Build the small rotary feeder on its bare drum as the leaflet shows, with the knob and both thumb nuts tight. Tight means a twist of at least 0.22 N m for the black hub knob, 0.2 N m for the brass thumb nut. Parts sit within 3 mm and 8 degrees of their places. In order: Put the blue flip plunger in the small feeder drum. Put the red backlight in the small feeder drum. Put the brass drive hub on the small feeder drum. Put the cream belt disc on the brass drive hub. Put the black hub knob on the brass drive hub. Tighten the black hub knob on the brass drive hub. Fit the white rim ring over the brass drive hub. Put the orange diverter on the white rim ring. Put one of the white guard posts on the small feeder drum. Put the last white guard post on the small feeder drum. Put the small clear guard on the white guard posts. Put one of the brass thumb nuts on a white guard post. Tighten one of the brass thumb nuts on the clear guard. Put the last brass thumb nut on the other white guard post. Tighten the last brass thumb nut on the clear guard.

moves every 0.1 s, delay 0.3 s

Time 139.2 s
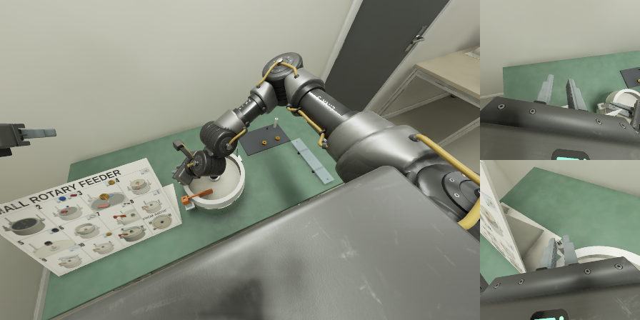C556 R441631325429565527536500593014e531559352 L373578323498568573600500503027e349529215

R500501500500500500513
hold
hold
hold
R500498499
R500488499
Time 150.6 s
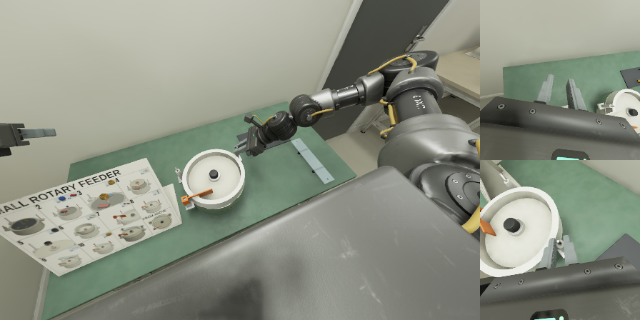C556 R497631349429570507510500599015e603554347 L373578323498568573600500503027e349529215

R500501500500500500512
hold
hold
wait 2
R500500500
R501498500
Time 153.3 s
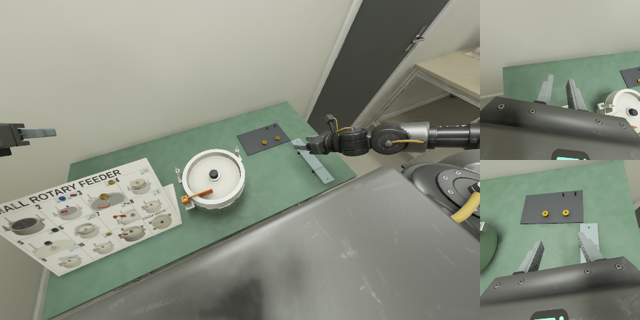C556 R569635364457570558580500560067e648553299 L373578323498568573600500503027e349529216

R517525502500504500500
R512518501
R506509500
R502503500
hold
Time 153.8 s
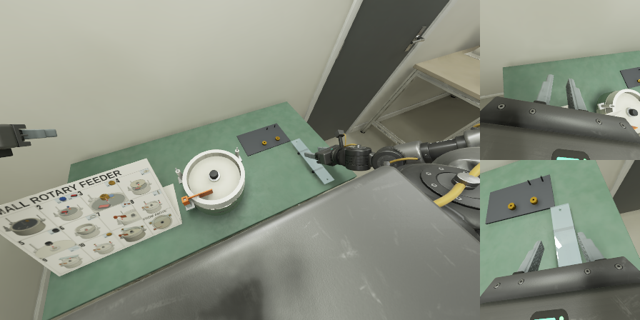C556 R587652364470570565591500541067e647555302 L373579323498568573600500503027e349529215

hold
R500506500
R500513500
R500518500
R500518499
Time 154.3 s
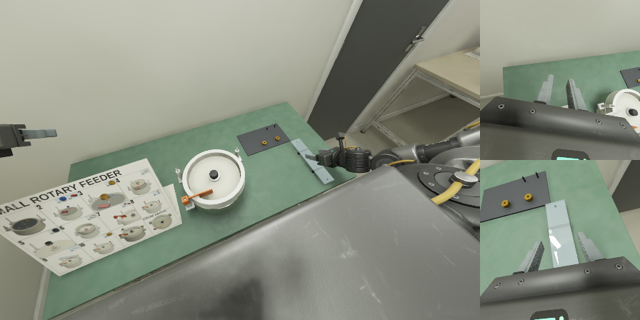C556 R589655364471570566591500540067e646556304 L373579323498568573600500503027e349529215

R500516499e493513508
R500513499
R501508499
R499501501501500500500
hold
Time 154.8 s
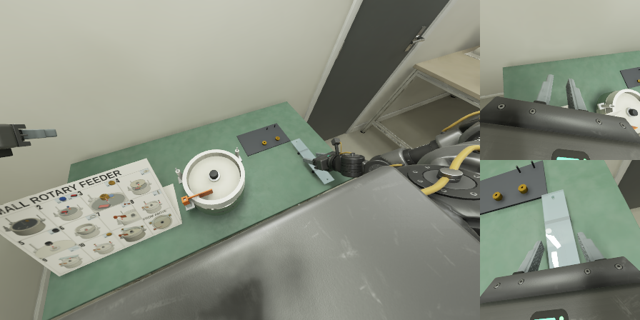C556 R589663363471570565591500540067e642560309 L373579323498568573600500503027e349529215

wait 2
R500500500500500500460
R500500500500500500460
R500500500500500500460
R500500500500500500460
R500500500500500500490
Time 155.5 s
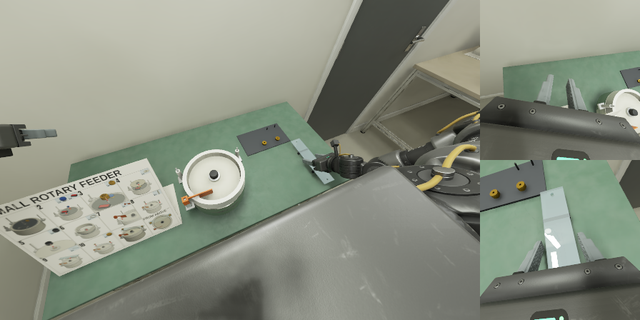C556 R589665364471569566591500541067e641562310 L373579323498568573600500503027e349529216

R500500499500500500490
R500495500500500500490
R500487500
R500482500
R500482499
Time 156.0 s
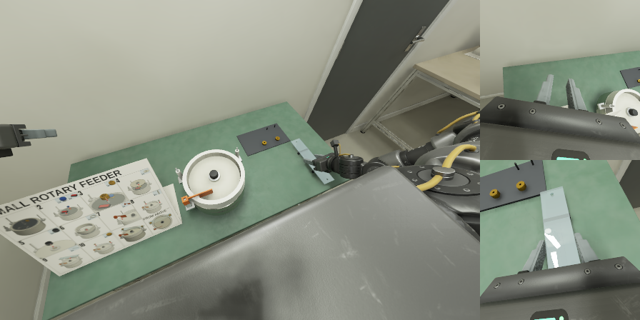C556 R589665363471569566591500541055e641562310 L373579323498568573600500503027e349529215

R500487499
R500493500
hold
hold
hold
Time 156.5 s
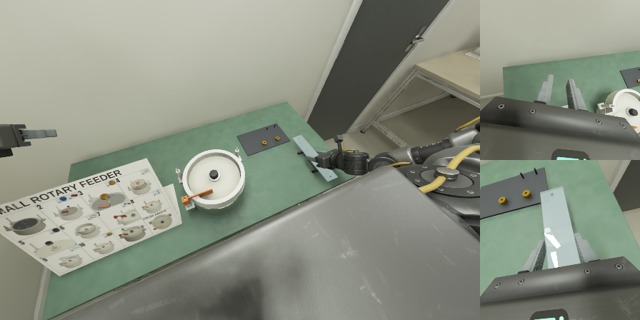C556 R589657364471569566591500540055e645557306 L373579323498568573600500503027e349529216

R492490498500497500500
R483479497500494500500
R474467496500490500500
R467461494500488500500
R461458494500486500500
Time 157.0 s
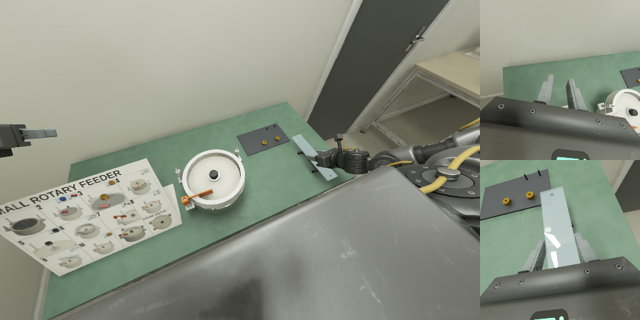C556 R587654363469569565590500543055e645557305 L373579323498568573600500503027e349529215

R458460496500485500500
R454464499500484500500
R450469501500483500500
R447473502500482501500
R446476502500481501500
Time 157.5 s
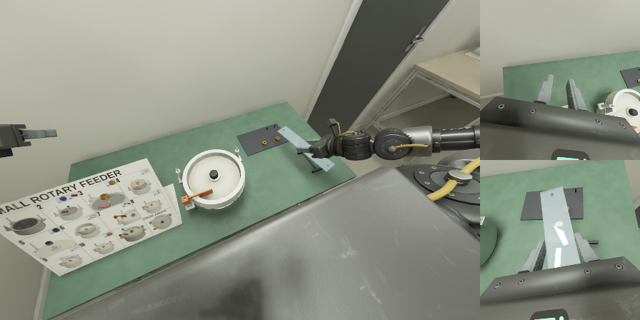C556 R568634361455569556578499563055e648551299 L373579323498568573600500503027e349529216

R445477502500481500500
R445478501500481500500
R446481497500481500500e470502541
R447485492500481500500
R448488488500481500500
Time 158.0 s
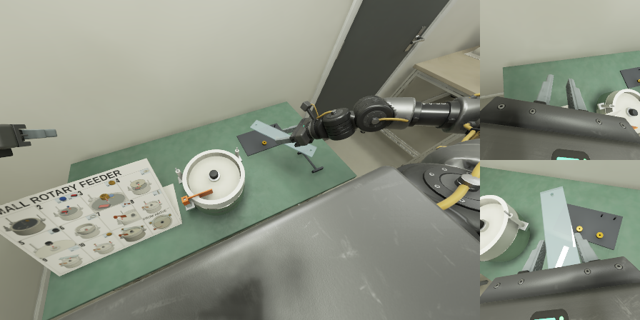C556 R540621361439569538553499585055e641554313 L373579323498568573600500503027e349529216

R450491484500481500500
R450493480500480501500
R451496477500480501500
R453499475500480500500
R454500475500481500500e455501528
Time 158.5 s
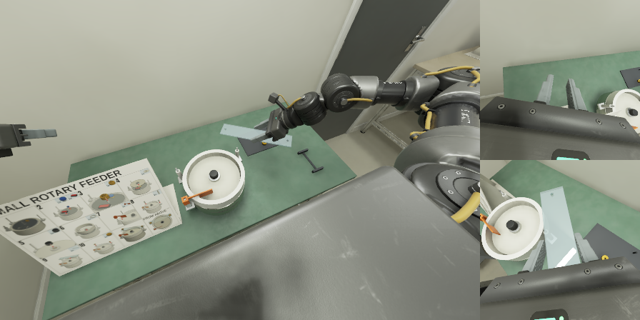C556 R513615355430569515520499598055e624555333 L373579323498568573600500503027e349529216

R458503478500483500500e457501524
R462505481500484500500e459503520
R471507486500488500500
R477507490500490501500
R481508492500492501500
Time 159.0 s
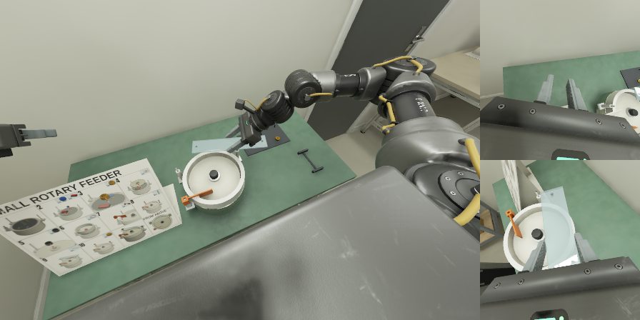C556 R489615343429570490486500599055e602557348 L373579323498568573600500503027e350529216

R481509493500492500500
R480510494500492500500
R480510494500492500500
R482511495500493500500
R486510496500495500500
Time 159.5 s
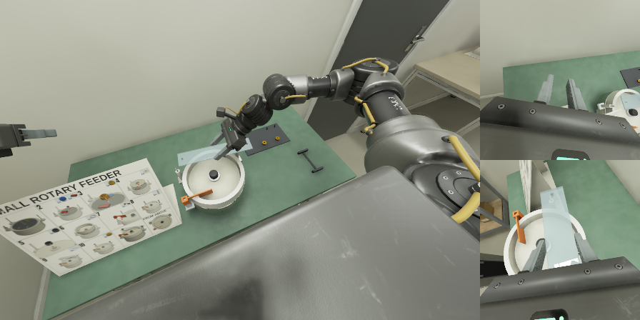C556 R476620338431569478469500595055e587560353 L373579323498568573600500503027e349529216

R492505498500497500500
hold
hold
hold
R500500500
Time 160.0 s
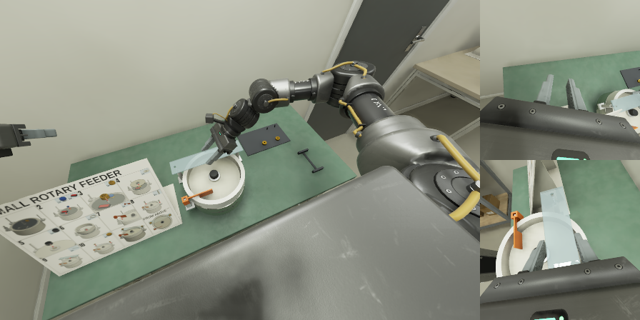C556 R469624336434569471459500591055e577563355 L373579323498568573600500503027e350529215

hold
R500502500
R501504500
R501505500
R500504500
R500505500
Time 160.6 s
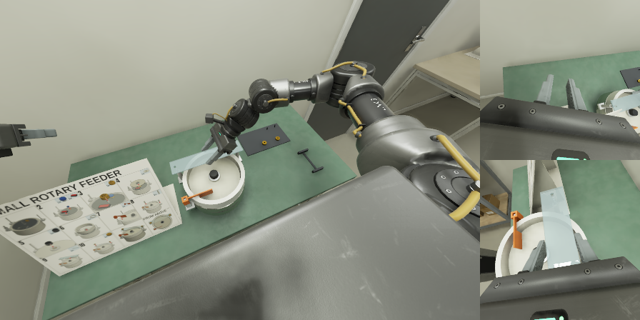C556 R469624336434569471459500591055e576563355 L373579323498568573600500503027e349529215

R500505500
R500503500
hold
hold
R500504500
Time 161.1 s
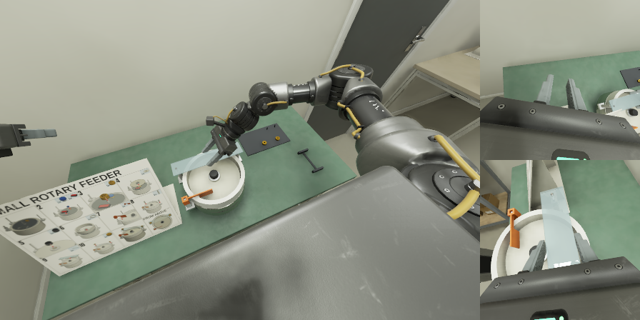C556 R469627336434569471459500591055e576565355 L373579323498568573600500503027e349529215

R500509500
R500509499
R500506500
R501504500
hold
hold
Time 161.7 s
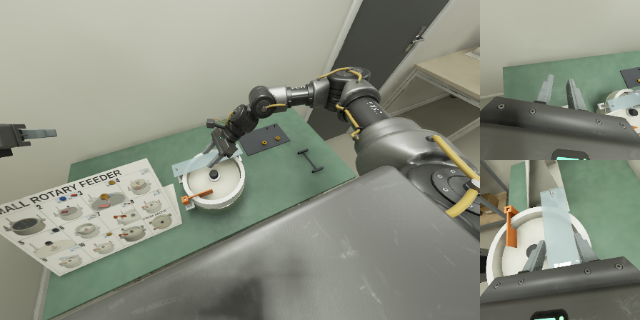C556 R469630336434569471459500591055e576567355 L373579323498568573600500503027e349529215

R500501500500500500500
R500501500500500500510
R501501500500500500508
hold
hold
hold
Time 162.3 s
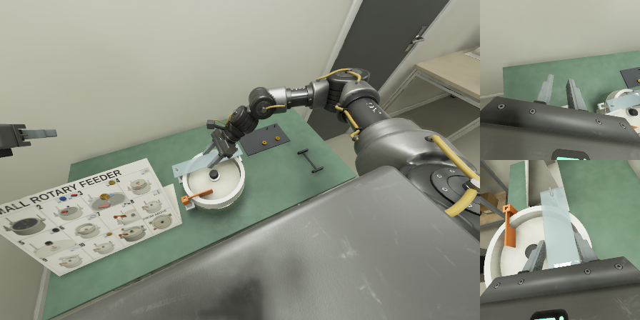C556 R469631336434569471459500591055e576567355 L373579323498568573600500503027e349529216

hold
hold
hold
R500498500
R501488501500501499500
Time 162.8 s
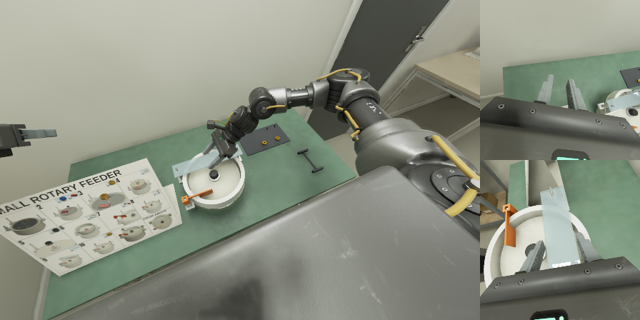C556 R469631336434569471459500591063e576567355 L373579323498568573600500503027e349529216

R505477504500503498500
R516469513499509494500e512470502
R528469524497516489500
R538477533496521486500
R544488536496523484473
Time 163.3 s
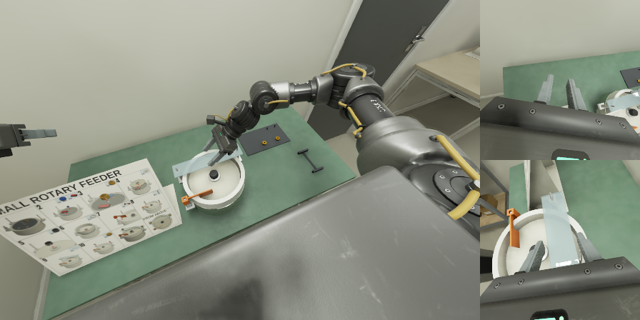C556 R471625337435571473463501593063e577564355 L373579323498568573600500503027e350529215

R546497538496525483500
R547504539495526482500
R546512537495525482500
R545518536496524482500e502490500
R544525534496523483500e498496501
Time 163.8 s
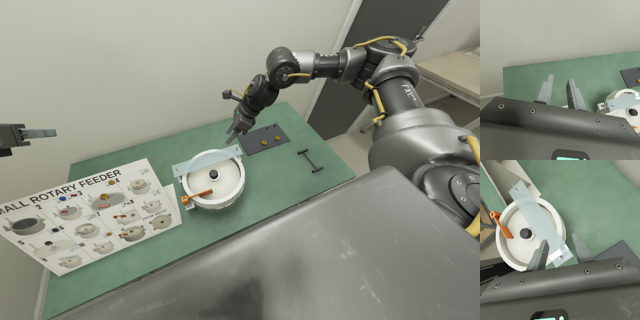C556 R492616355448585492504512599039e587549354 L373579323498568573600500503027e349529216

R542531532496523484500e494501502
R541535531496522484500e491508504
R540536530497521485500e489512504
R537539527497521485500e483514506
R533543523497520486500
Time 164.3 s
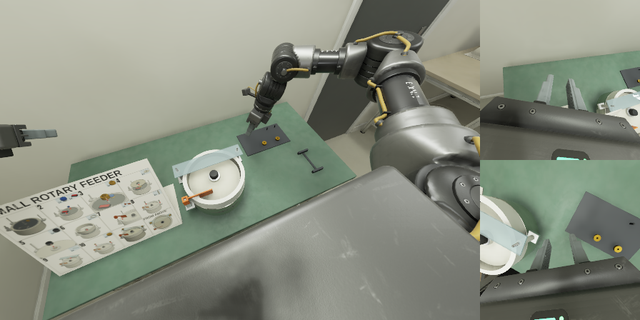C556 R514629373474597501548512587036e588546353 L373579323498568573600500503027e349529216

R526543518498516488500
R520539513499511492500
R514531510499506495500
R510522507500502498500
R505511504
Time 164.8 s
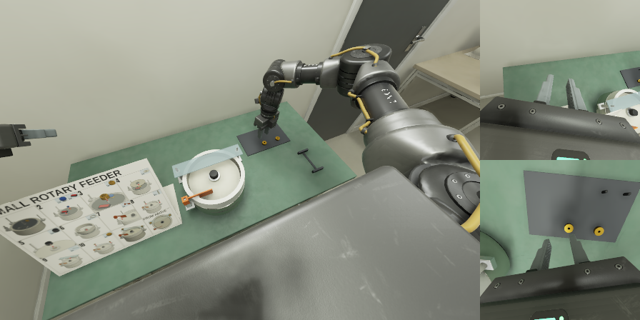C556 R531649385497600500575502566036e580554355 L373579323498568573600500503027e349529215

hold
R500500500
hold
R500501500
R500507500
R500513499
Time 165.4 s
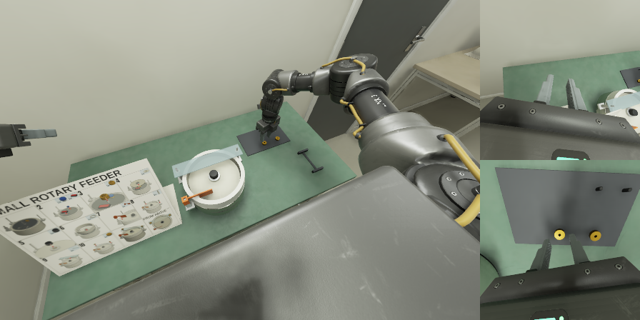C556 R534657388500600500578500563036e577560355 L373579323498568573600500503027e349529216

R500517499
R500518499
R500516500
R500513500
hold
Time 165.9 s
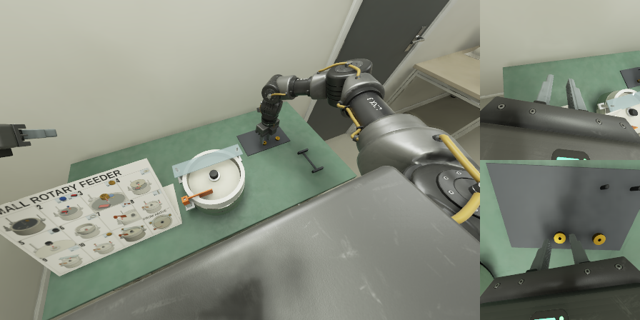C556 R534662388500600500578500563036e576562355 L373579323498568573600500503027e349529216

R500502500
hold
R500500500500500500464
hold
hold
hold
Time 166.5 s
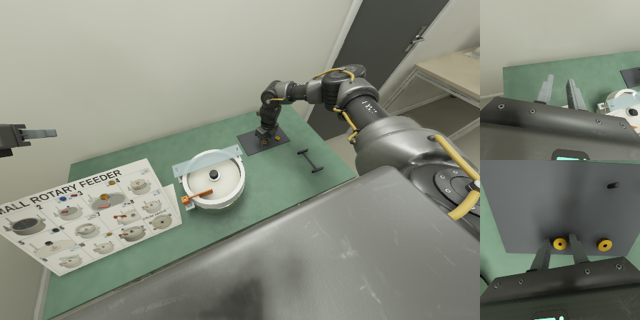C556 R534667388500600500578500563036e575566355 L373579323498568573600500503027e349529216

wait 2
R500495500
R500487500
R500482500
R500482499
R500487499
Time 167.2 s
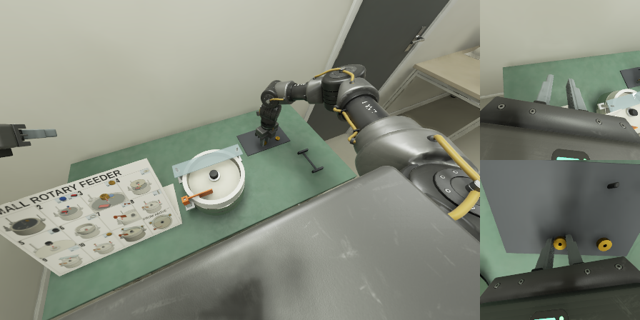C556 R534666388500600500577500563024e575566355 L373579323498568573600500503027e349529215

hold
hold
hold
hold
R495490495
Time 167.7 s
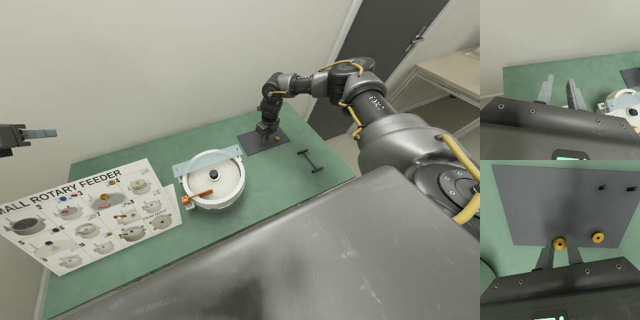C556 R534659388500600500577500563024e577561355 L373579323498568573600500503027e349529216

R490480489
R483469481
R478463475e497477503
R474461473e491468503
R472462471e485461503
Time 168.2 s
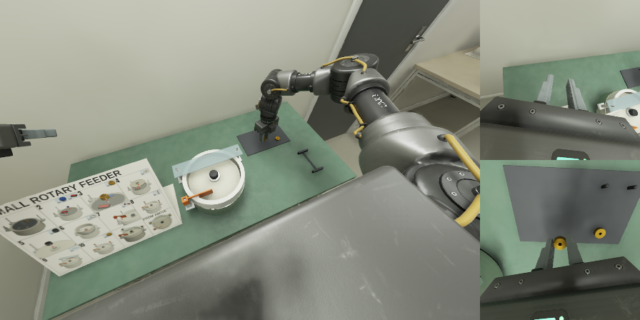C556 R531654385500600500578500563024e577559355 L373579323498568573600500503027e349529215

R472462469e483459502
R472462469e480462500
R472463469e480468499
R472466468e477468497
R473469472e476468496
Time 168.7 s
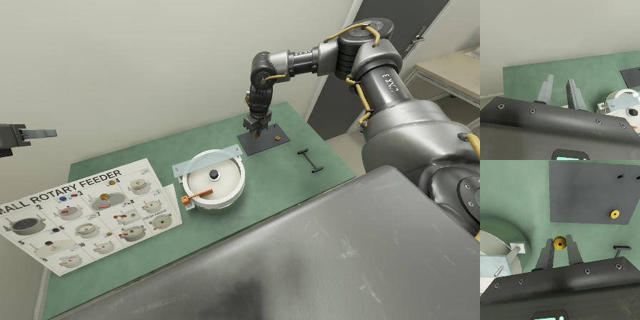C556 R518634370500600501578500563024e573544356 L373579323498568573600500503027e350530215

R476476475
R479487478
R484498481
R487506485
R490508489
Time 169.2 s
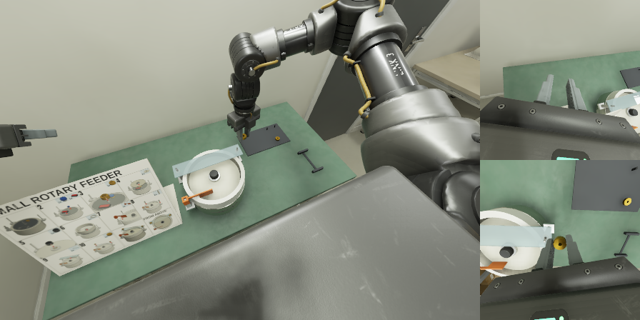C556 R504619355500600501577500563024e562527355 L373579323498568573600500503027e350529216

R494506494
hold
hold
hold
hold
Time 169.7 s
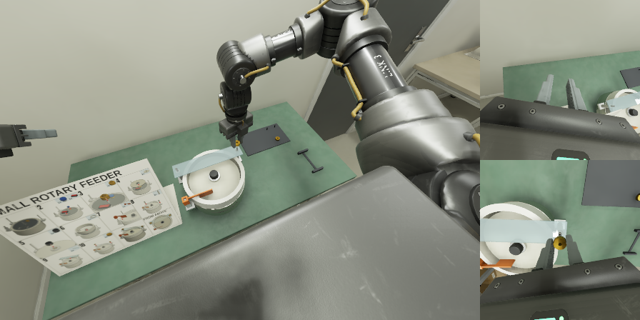C556 R499621349500600500577500563024e555529355 L373579323498568573600500503027e350529215

hold
R500506500
R500512500
R500512500
R500508500
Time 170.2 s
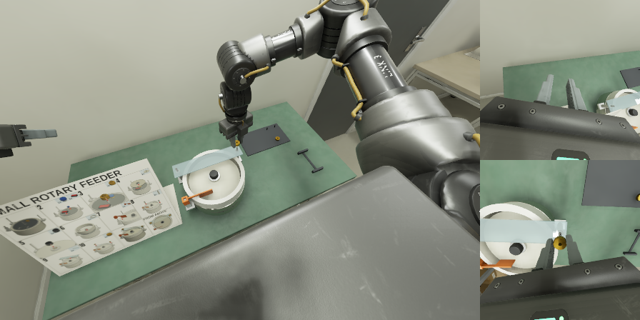C556 R499621349500600500577500563024e555529355 L373579323498568573600500503027e349529215

R500506500
R500507499
R501510499
R501512499
R500507501
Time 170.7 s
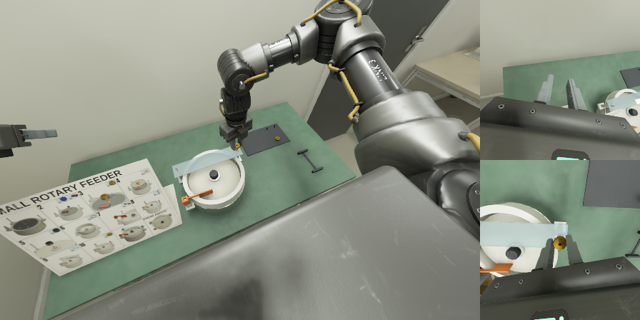C556 R499625349500600500578500563024e554532356 L373579323498568573600500503027e349529216

hold
hold
hold
R500501501500521500500
R500501501500542500500e500503500
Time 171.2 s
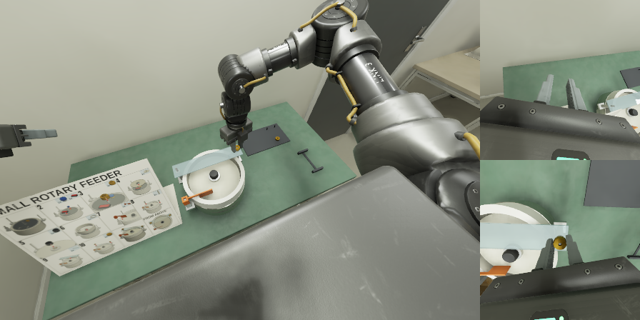C556 R499628349500600500578500563024e553534356 L373579323498568573600500503027e349529216

R500501501500552500500
R499501500501552500500e500497500
R499501500501552500500e497494499
R499501500500552500500
R499501500500553500500
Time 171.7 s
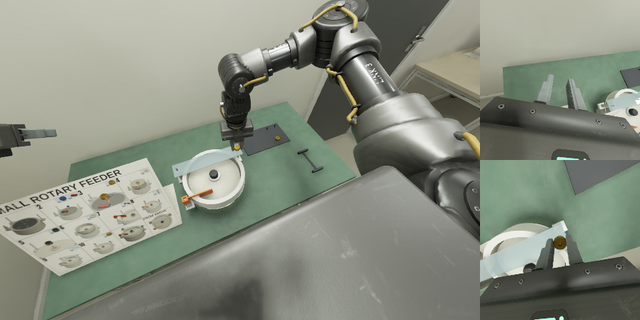C556 R499628349500600500599500511024e554535356 L373579323498568573600500503027e349529216

R499501500500553500500e499500500
R499501501500552500500e497495499
R499501501500552500500
R499500501500552500500
R499500501500552500500e499501500
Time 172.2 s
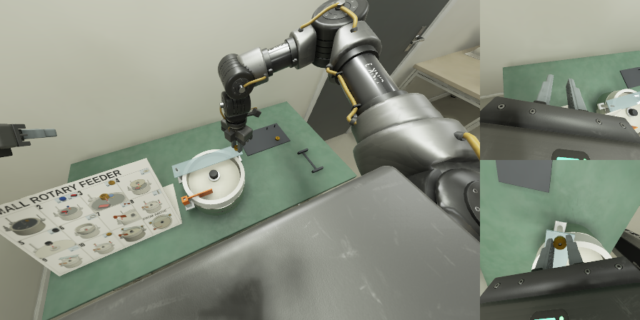C556 R499628349500600500567500426024e553534356 L373579323498568573600500503027e349529216

R499500501500552500500e497494499
R499500501500552500500
R499500501500552500500e500501500
R499500501500552500500
R499500501500552500500
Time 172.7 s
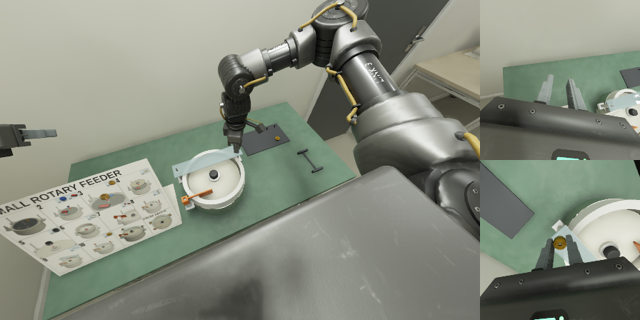C556 R499628349500600500480500402024e553534356 L373579323498568573600500503027e349529216

R499500501500548500500
R499500501500531500500
hold
hold
hold
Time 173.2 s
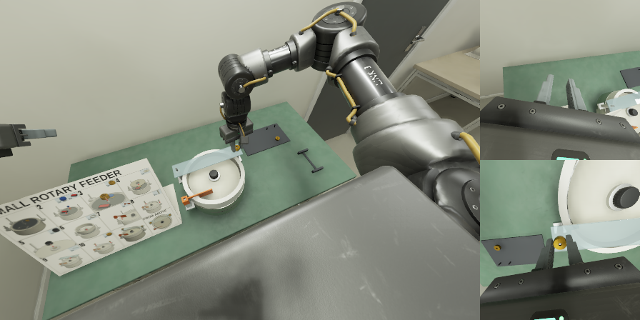C556 R499628349500600500411500454024e554537357 L373579323498568573600500503027e349529216

R499500501500500500510
R499500501500500500509
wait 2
R500500500500488500500e498493499
R501500500500467500500e497486498
R501499500500451500500
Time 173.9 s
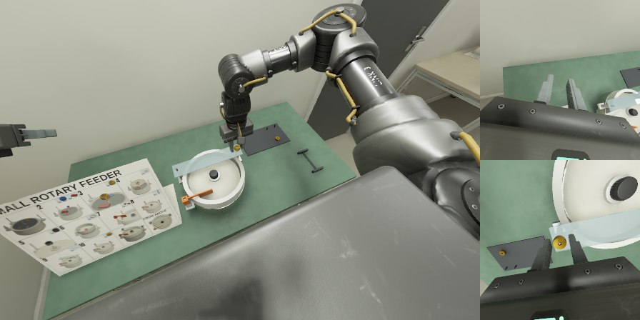C556 R499628349500600500409500458033e554537357 L373579323498568573600500503027e349529216

R500499499500445500500
R500500500500444500500e496491498
R500500500500445500500
R500500500500445500500e500498500
R500500500500444500500
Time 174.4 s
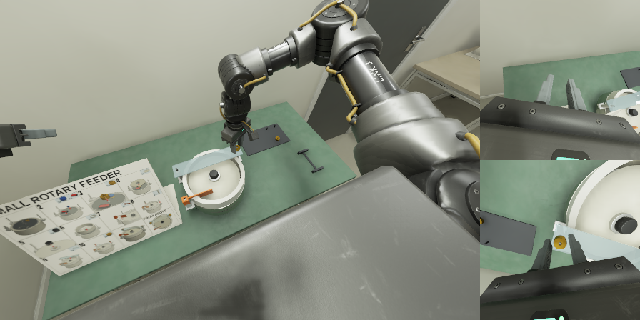C556 R499628349500600500451500413033e553533356 L373579323498568573600500503027e349529216

R501500500500444500500
R500500500500445500500e497491498
R500500500500445500500
R500499499500445500500
R500499500500444500500
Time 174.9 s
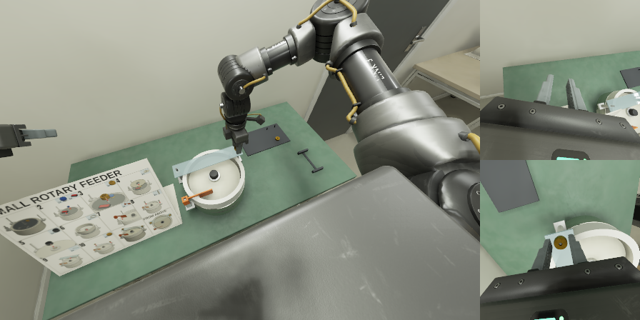C556 R499628349500600500547500412033e552531355 L373579323498568573600500503027e349529216

R500500500500445501500e496491497
R501501500500445500500
R500500500500444500500
R500499500500444500500
R500499500500445500500e498492498
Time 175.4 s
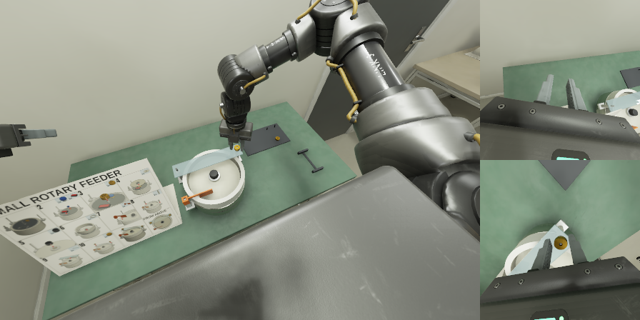C556 R499628349500600500600500492033e550526354 L373579323498568573600500503027e349529216

R500500500500444500500
R500500500500445500500
R500500500500445500500e502503501
R500500500500445500500
R501500500499445500500
